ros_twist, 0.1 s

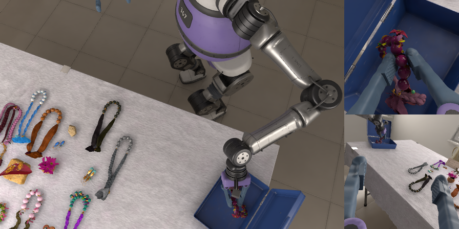R 435 -64 1017, 3 100 -7, 100 -3 0, 100. L 306 750 824, 19 62 -76, 95 -30 0, 15. Camera 532 736 1825, -14 -34 -93, -92 39 0

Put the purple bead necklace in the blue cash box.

right_twist: {linear: {x: 0.000, y: 0.000, z: 0.000}, angular: {x: 0.00, y: 0.00, z: 0.00}}
right_gripper: {position: 0.100}
left_twist: {linear: {x: 0.069, y: 0.035, z: -0.088}, angular: {x: -0.06, y: 0.02, z: -0.02}}
left_gripper: {position: 0.000}
